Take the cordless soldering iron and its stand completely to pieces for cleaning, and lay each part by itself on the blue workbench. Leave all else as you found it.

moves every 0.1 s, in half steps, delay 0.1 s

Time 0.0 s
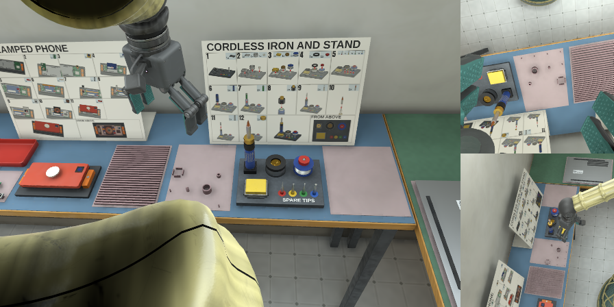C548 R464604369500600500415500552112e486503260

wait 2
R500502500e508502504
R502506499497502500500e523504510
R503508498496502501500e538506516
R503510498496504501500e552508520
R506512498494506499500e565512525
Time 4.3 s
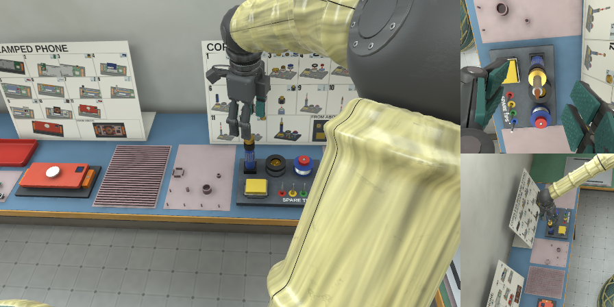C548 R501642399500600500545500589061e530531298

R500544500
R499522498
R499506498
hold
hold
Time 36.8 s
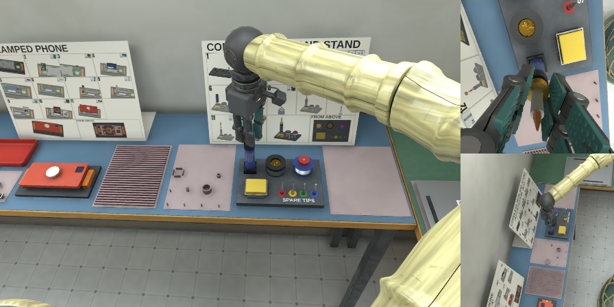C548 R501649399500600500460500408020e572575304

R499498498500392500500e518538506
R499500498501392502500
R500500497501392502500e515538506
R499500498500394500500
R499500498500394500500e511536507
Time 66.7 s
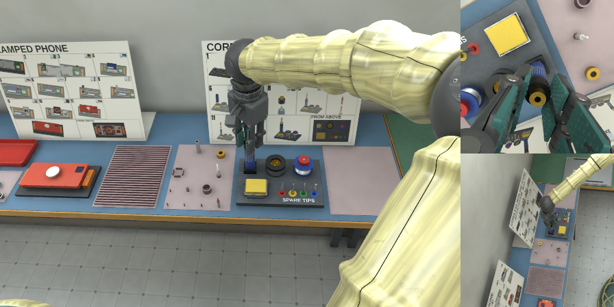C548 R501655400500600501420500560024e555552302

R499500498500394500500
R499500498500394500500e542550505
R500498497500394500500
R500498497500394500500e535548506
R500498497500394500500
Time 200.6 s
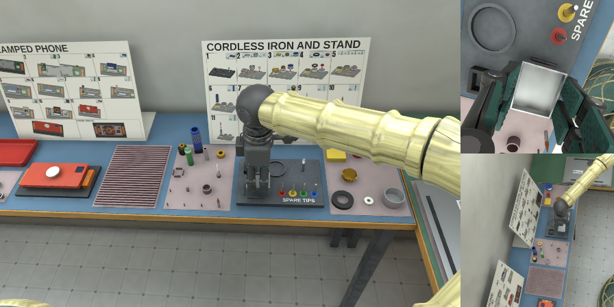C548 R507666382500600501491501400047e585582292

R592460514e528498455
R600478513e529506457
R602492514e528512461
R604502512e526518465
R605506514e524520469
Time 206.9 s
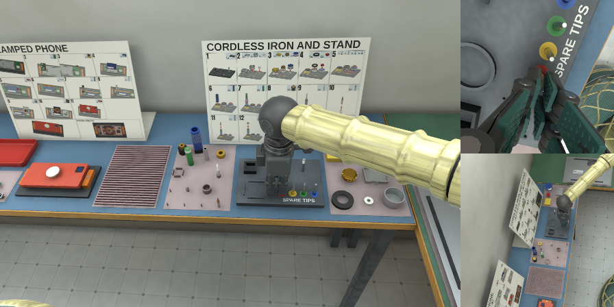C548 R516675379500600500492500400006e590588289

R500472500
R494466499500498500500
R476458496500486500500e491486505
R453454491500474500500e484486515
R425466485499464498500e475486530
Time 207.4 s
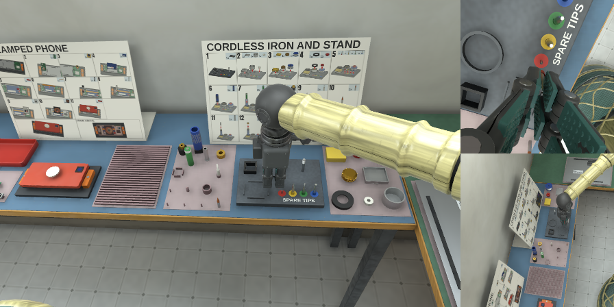C548 R511666378500600500502500400006e588584289

R404480481500458500500
R396494480500456500500
R394498482500456500500e459498555
R396504480498458501500
R396510480500458503500
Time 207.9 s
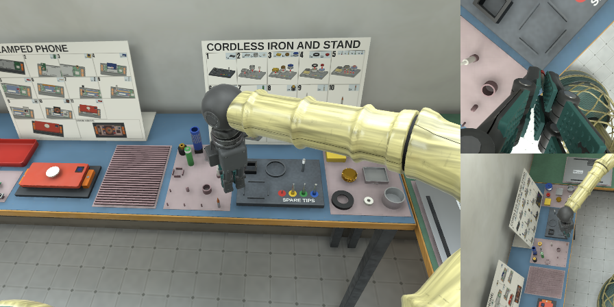C548 R484663373501600500540500409006e577581302

R398524481500456503500e452510558
R407536482501458502500e455522559
R435548488501464502500e467530549
R464548493501472502500e485534532
R486532496e497526515
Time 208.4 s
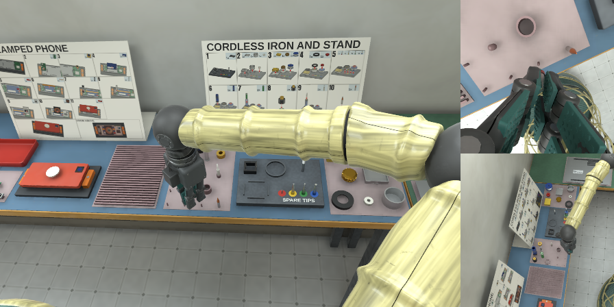C548 R464673370500600500570500428006e567586316

R497512500500496500500e498506504
hold
hold
R508504504
R515510509
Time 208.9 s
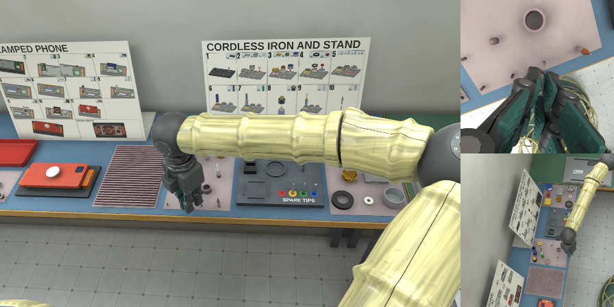C548 R464675370500600500571500430006e567587317

R511514507
R502516503
R498516501
R499516498
hold
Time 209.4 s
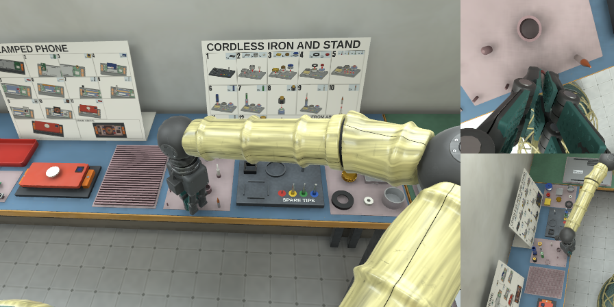C548 R466679371500600500571500429006e567589317

hold
R499500498
hold
R499500498498500501514
R499500498498500501513
R500500500500500500500
hold
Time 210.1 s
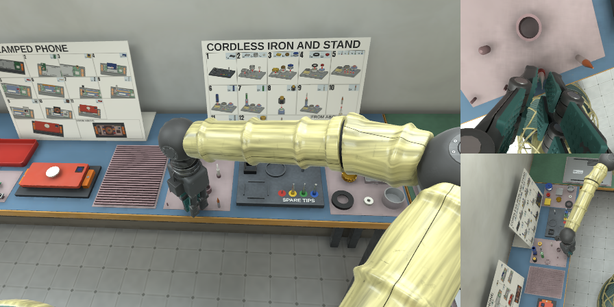C548 R466680371500600500571500430019e567589317

hold
hold
R500470500e505494493
R503440500500502500500e508478484
R517418502500516500500e509456470
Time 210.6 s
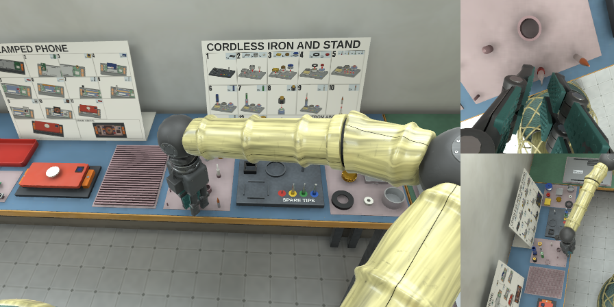C548 R466673371500600500571500429019e568587315

R537416504500530500500e519452457
R567432511500538500500e535466444
R592460514498542501500e546482439
R606486516497544500500e551496439
R606500516499542498500e550506443
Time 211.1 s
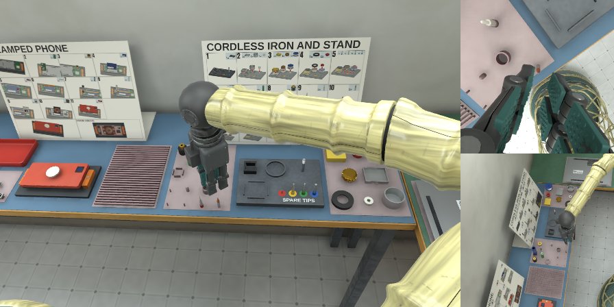C548 R485659373499600500542500409019e578580301

R606508516499542498500e545508444
R606510516500542500500e541506445
R606512516502542499500e538506448
R602514516500542497500e534512456
R584520513499536498500
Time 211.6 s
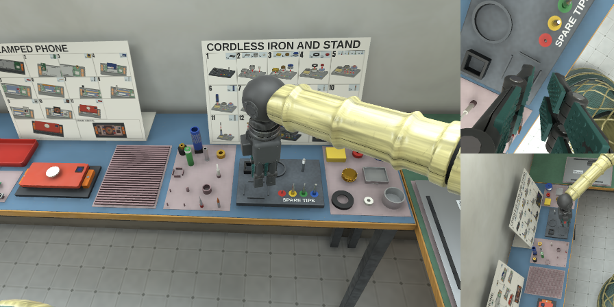C548 R514662377499600500504500400019e589583286

R559524510499526498500
R529516505500514497500
hold
R499500498
R499500498500500500500
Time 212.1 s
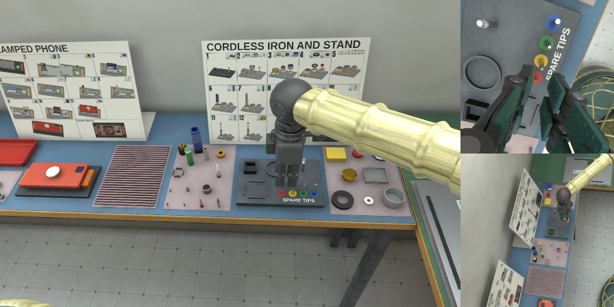C548 R522665378500600500492500400019e591584283

R500504500
R501522502
R503542500e507522505
R504548499e508528507
R506542498
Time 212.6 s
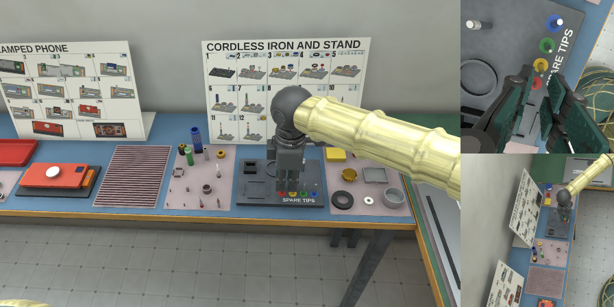C548 R523672378500600500492500400019e592588284

R502524499
R500508500
hold
hold
R500498500500500500481
hold
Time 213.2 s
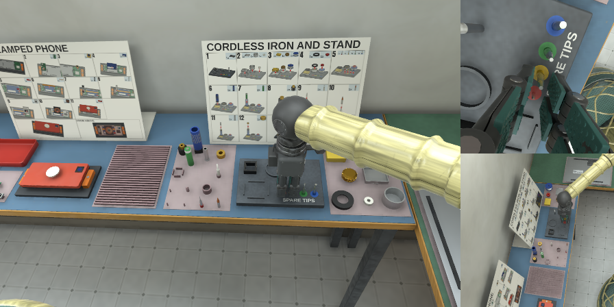C548 R523676378500600500492500400017e592589285

hold
hold
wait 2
R500492500
R500484500
R499474498
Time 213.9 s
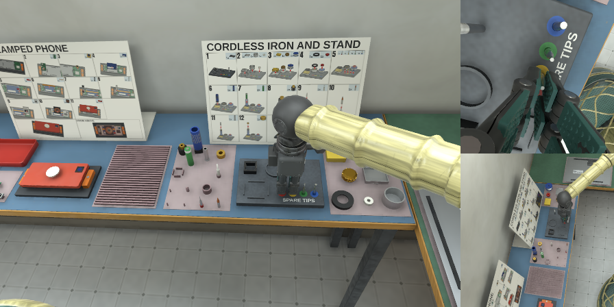C548 R523675378500600500492500400006e592588284

R496466498
R480456498500490500500e493484501
R458452495500480500500e487484510
R431462493500472500500e477482526
R410476489500470500500e470484539
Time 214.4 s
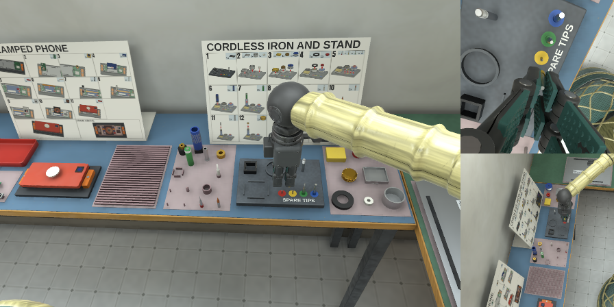C548 R517664377500600500501500400006e589583286

R399490488500468500500e464488548
R399498488500468500500e462494552
R400500489498468501500
R399500488500468503500
R399500488501468502500e454496554
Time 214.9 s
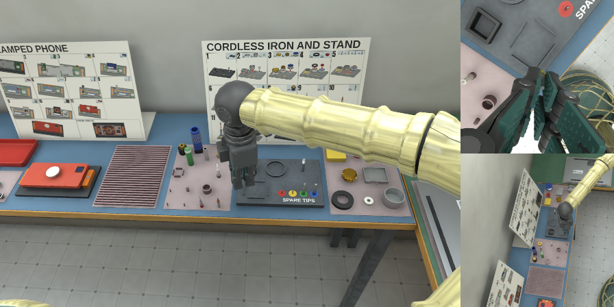C548 R493662375501600500528499404006e581581297

R399502488501470502500e450500557
R400508489500470500500e447504559
R402514488500468500500e445506559
R406528487500468503500e445516559
R415538488500470503500e449522555
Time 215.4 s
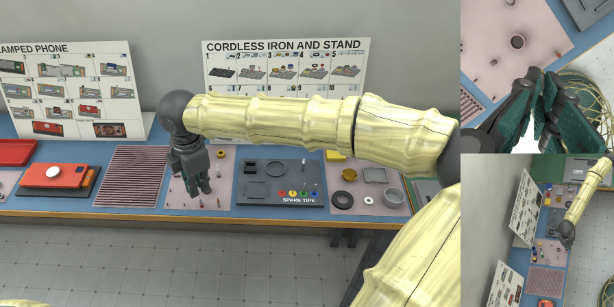C548 R464665372501600500557500418006e564581316

R440548491501474502500e462530545
R466548496501480502500
R489530499
R499510498500496500500
hold
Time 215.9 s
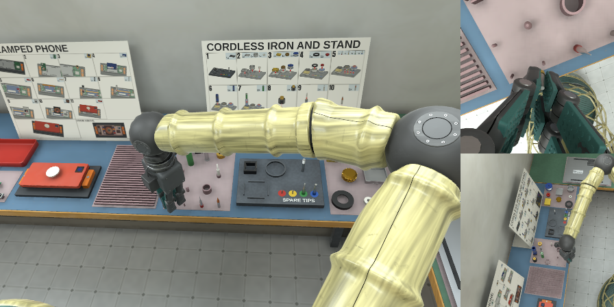C548 R453675371500600500570500429006e558586324

R500500500500500500500
R501500502
R508504507
R513508510
R509512508
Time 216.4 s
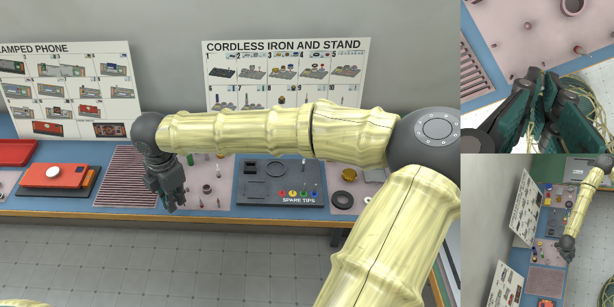C548 R453675371500600500571500429006e559587323

R504516502
R500518500
R500516500e501512504
hold
R500502500
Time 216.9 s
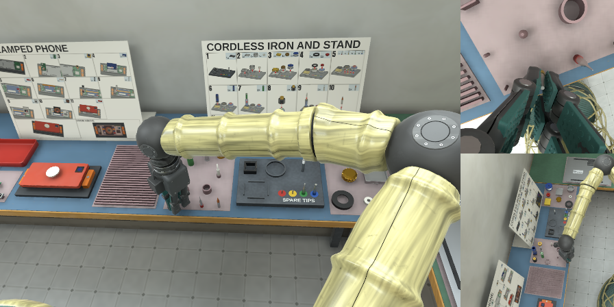C548 R455680372500600500571500429006e559589324

hold
hold
R500500500500500500514
R500500500500500500513
hold
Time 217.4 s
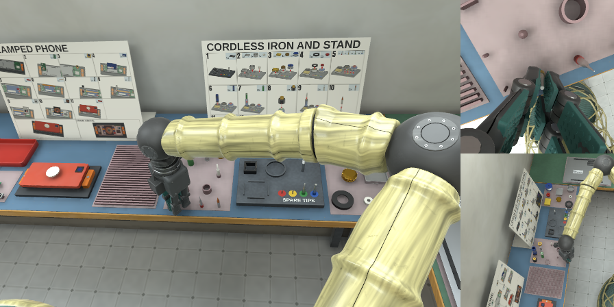C548 R455680372500600500571500429020e559589324

hold
hold
hold
R499474498
R503446500500502500500e503472485
R521426501500512500500e513464472
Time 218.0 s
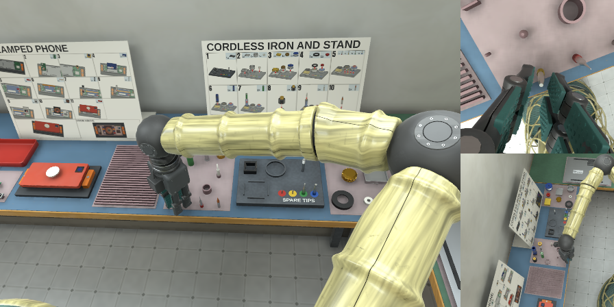C548 R455674372500600500570500429019e560586322

R547428504499524498500e531464458
R572442507500530500500e545470447
R587462508500530500500e554480440
R597478510500530500500e557494440
R600488511499532498500e555500441
